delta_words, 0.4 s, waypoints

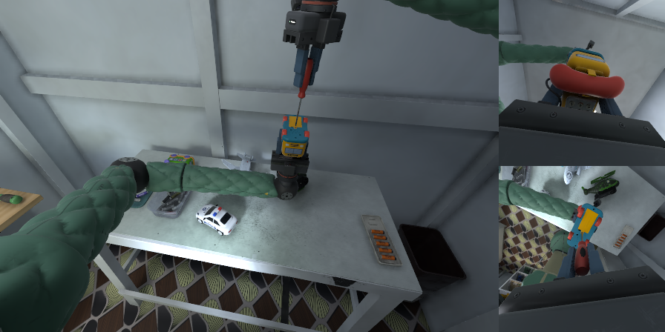R 121 138 468, -3 100 1, 87 2 50, 22. L 122 291 488, 0 -100 0, -99 0 16, 57. Base. Head 9 39. Camera 688, 0 64 77, 100 0 0

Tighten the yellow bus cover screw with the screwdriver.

R down 9 cw 10 close 21 L away 1 tipaway 0 close 10 B500500499 E502497
